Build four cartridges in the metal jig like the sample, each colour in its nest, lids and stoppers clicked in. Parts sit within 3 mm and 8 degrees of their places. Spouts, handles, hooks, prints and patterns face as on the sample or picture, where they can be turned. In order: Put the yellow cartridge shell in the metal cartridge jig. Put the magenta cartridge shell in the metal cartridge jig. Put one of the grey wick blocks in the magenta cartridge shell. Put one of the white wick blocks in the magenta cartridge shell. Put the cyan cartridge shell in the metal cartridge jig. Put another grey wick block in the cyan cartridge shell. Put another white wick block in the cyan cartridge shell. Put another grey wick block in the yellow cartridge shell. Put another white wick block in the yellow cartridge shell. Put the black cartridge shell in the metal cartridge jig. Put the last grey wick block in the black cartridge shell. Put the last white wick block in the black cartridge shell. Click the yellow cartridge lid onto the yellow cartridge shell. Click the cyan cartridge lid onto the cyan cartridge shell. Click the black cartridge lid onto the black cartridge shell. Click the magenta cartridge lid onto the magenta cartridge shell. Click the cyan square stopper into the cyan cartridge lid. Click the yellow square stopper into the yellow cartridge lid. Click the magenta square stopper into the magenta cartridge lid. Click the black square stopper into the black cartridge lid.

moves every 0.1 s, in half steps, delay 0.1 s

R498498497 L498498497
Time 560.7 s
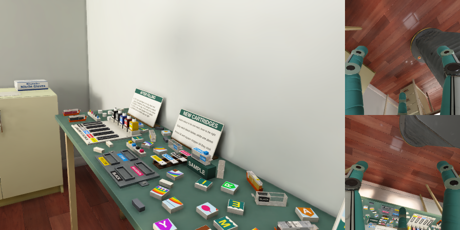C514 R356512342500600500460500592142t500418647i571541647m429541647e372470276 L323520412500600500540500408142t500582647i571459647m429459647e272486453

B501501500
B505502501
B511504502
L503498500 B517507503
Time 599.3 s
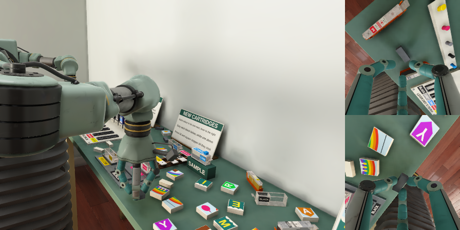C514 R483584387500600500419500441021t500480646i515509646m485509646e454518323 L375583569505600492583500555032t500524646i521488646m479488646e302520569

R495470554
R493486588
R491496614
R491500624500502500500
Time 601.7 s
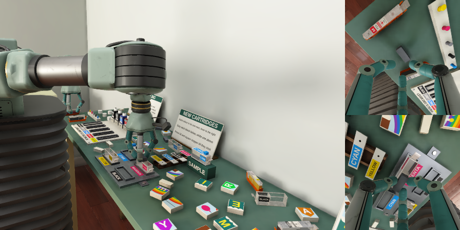C514 R479583437501600500417501444020t500480646i514509645m486509646e485508369 L375584569505600492583500555032t500524646i521488646m479488646e301520569

Rt500498500i502501500m498501500
Rt500497500i504502500m496502500
Rt500496499i505503500m495503500
Rt500497500
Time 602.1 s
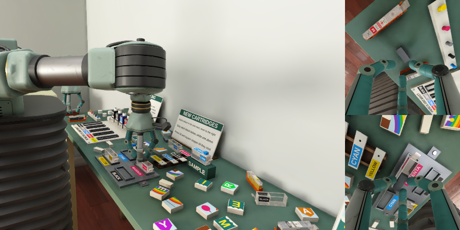C514 R479583437501600500417501444025t500477646i516510645m484510646e485508369 L375584569505600492583500555032t500524646i521488646m479488646e301520569

Ri504502501m496502501
Rm497501501
Rt500499500i503501501m497501501
R498496497
R496492495
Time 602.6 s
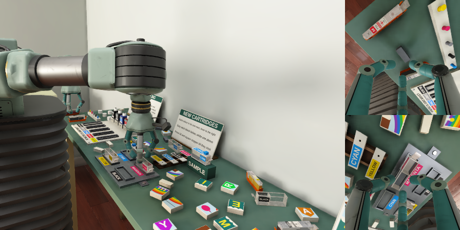C514 R479583437501600500417501444034t500474646i521513646m479513646e485508369 L375584569505600492583500555032t500524646i521488646m479488646e301520569

R496486495
R499480498
R500476500
hold
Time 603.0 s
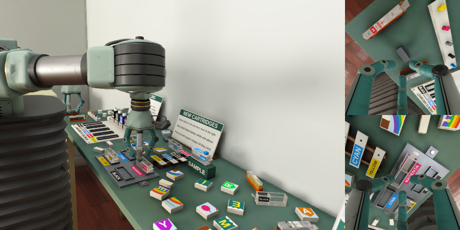C514 R479581437501600500417501444035t500474646i522513646m478513647e485507368 L375584569505600492583500555032t500524646i521488646m479488646e301520569

hold
hold
R511498484500494500500
R524498469497488500500t500503499i497498499m504497498
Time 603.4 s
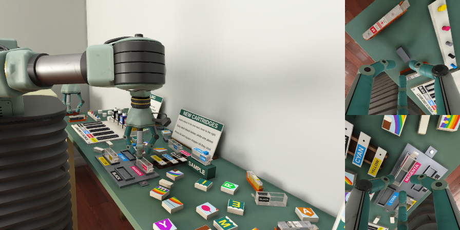C514 R479580437501600500417501444035t500474646i522513646m478513647e484506368 L375584569505600492583500555032t500524646i521488646m479488646e301520569

R541496452497478500500t500502500i499499500m501499500
R552496439497470500500t500502499i497498499m504498498
R562496429497464500500t500502499m503498499
R565498424494462499500t500501500i499500500m501499500
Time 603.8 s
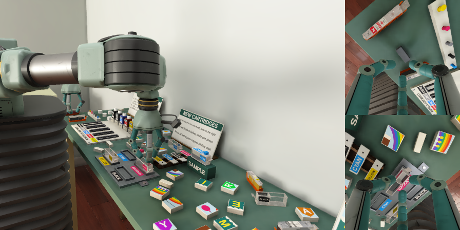C514 R486579429501600499426500432030t500476646i520512645m481511645e482506362 L375584569505600492583500555032t500524646i521488646m479488646e301520569

R563500428494464499500t500501500i498499500m501499500
R556504435496468498500
R540516453496476498500t500498501i502501501m497502501
R523524470499484498500t500498501
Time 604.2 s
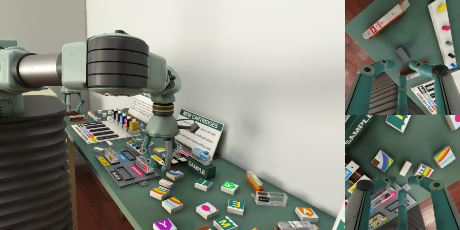C514 R498580416502600496443498418027t500477645i518511645m482510645e478506353 L375583569505600492583500555032t500524646i521488646m479488646e301520569

R508522487
hold
hold
R499496498
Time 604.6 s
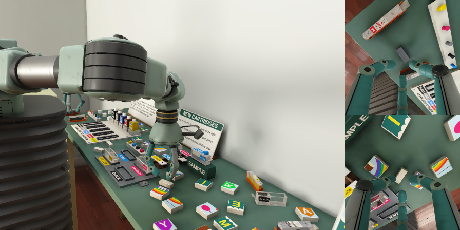C514 R500584414502600496447498415033t500476646i521512646m479512646e477508351 L375584569505600492583500555032t500524646i521488646m479488646e302520569

hold
R499500498
R499514498500504500500
R499532498
R500540497499504498500e508508514
R499538498e508510514
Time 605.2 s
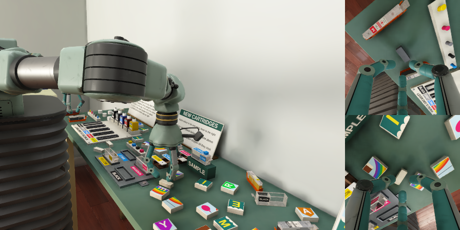C514 R500586414502600496445498416033t500476646i521512646m479512646e478509351 L375583569505600492583500555032t500524646i521488646m479488646e302520569

R499524498500502500500
R499512498
hold
hold
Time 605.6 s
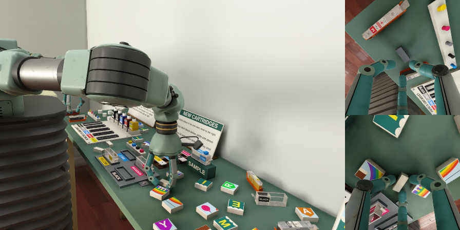C514 R500592414502600495444497417033t500475646i521512646m479512646e478510352 L375583569505600492583500555032t500524646i521488646m479488646e301520569

hold
Rt500505500i496498500m504498500
hold
Rt500504500
Rt500503499i496497499m504498499
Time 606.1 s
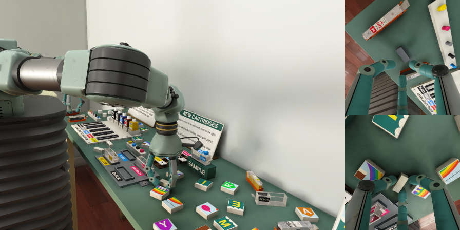C514 R500592414502600495444497417026t500480646i518511646m482511646e478511352 L375583569505600492583500555032t500524646i521488646m479488646e301520569

R497490500t500503499m504498499
R497474500i496497499m504497499
R499460498t500503499
R499452498t500504499m501498499
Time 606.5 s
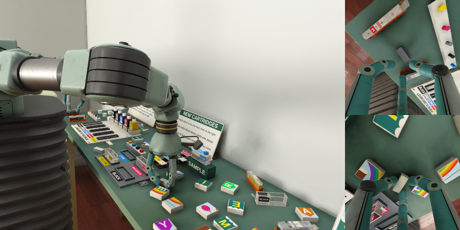C514 R500590414502600495444497417021t500480646i516510646m484510646e478510352 L375584569505600492583500555032t500524646i521488646m479488646e301520569

R499458498t500503499i499499499
Ri501499500m499499500
Rt500502499i502499500m498499500
R499498498i501499500m499499500
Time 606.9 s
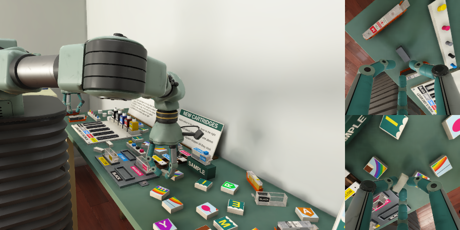C514 R500583414502600496444498417021t500480646i515510646m485510646e477507351 L375583569505600492583500555032t500524646i521488646m479488646e301520569

Rt500501500
Ri499499499m502499499
R497488500t500503499i497498499m503498499
R495474504502502499500i498498499m502498499
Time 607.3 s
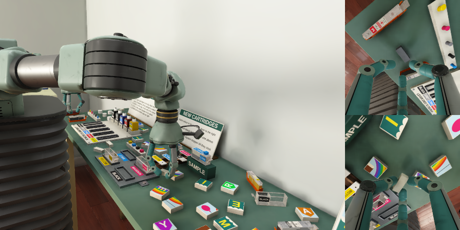C514 R500583414502600495444497417022t500480647i516510646m484510646e477507351 L375584569505600492583500555032t500524646i521488646m479488646e302520569

R482468519502510499500t500503499i499499500m500499500
R461478542502522499500t500502499i501499500
R442492563503532500500
R434500575503536500500i501499500m499499500
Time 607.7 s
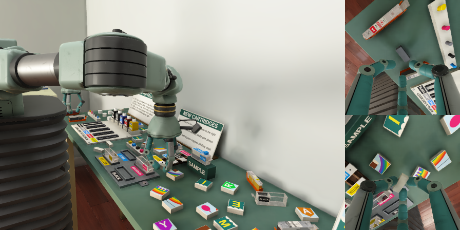C514 R497579417503600496440498420021t500480647i515510646m485510646e478506352 L375583568505600492583500555032t500524646i521488646m479488646e302520569

R433502578504538499500
R434502572504536499500e526498568
R443500560503532500500i499499500m500499500
R456498545503524500500m501498499
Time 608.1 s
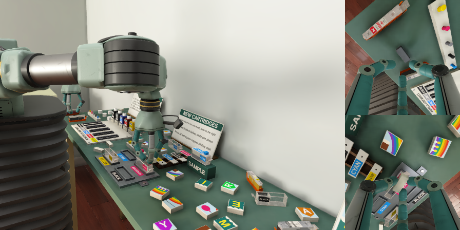C514 R485580431502600497423500436021t500480646i515510646m484510646e483506363 L375584569505600492583500555032t500524646i521488646m479488646e302520569

R472498529503516500500t500503499
R487500512t500502499i499498499
Ri500498499m500499500
R499498498500500500500
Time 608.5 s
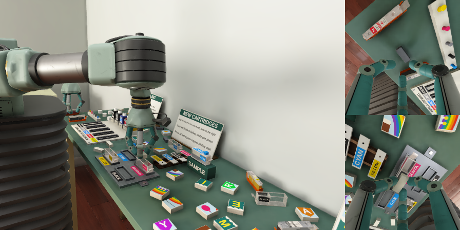C514 R479580437502600498416501445021t500480646i515510646m485510645e485506370 L375584569505600492583500555032t500524646i521488646m479488646e301520569

Rt500503499
Ri498498499m502498499
R500502497
R500508497499498496500
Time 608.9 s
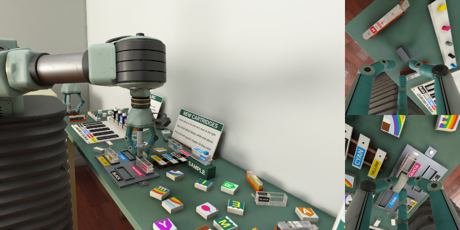C514 R479580437502600498416501446021t500480646i515510645m485510645e485506370 L375584569505600492583500555032t500524646i521488646m479488646e301520569

R499514498t500504499
R497514500i499498500m501498500
R499510498
Rt500502499i500499500m500498500
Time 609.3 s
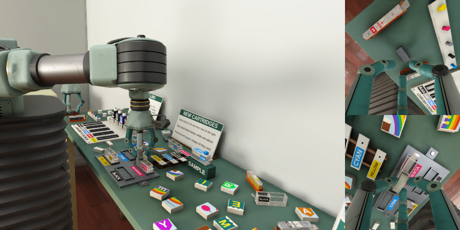C514 R479582438504600498417502445019t500481647i514510645m486510645e485507371 L375584569505600492583500555032t500524646i521488646m479488646e301520569

Rt500501500m500499500
Rt500501500i500500499m499500500
R499500498t500499500i501501500m498501500
Rt500498500i503502500m497502500
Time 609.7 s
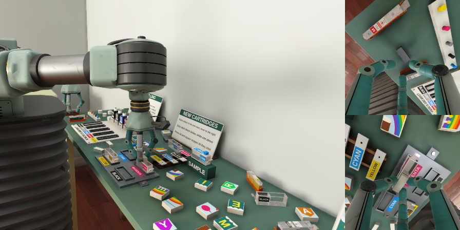C514 R479583437504600498417502445020t500480647i514510646m486509645e485507371 L375584569505600492583500555032t500524646i521488646m479488646e301520569

Rt500496499i504502500m496503500
Rt500495499i506502500m493504501
Rt500496500i505502501m492504502
Ri504501501m494502502
